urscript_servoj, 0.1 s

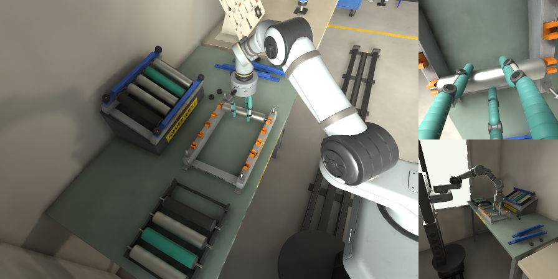R joints 2 37 61 71 -15 55 7, 580 -295 63, 0 0 -100, 87 50 0, 58. Torso joints 865. Base. Camera 329 341 799, 35 -49 -80, -88 -47 -10
servoj([0.0290, 0.6466, 1.0672, 1.2444, -0.2544, 0.9655, 0.1164])
rq_move(139)
set_torso([0.865])
set_base([0.000, 0.000, 0.0000])

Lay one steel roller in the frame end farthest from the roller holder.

servoj([0.0343, 0.6358, 1.0716, 1.2356, -0.2638, 0.9809, 0.1204])
rq_move(113)
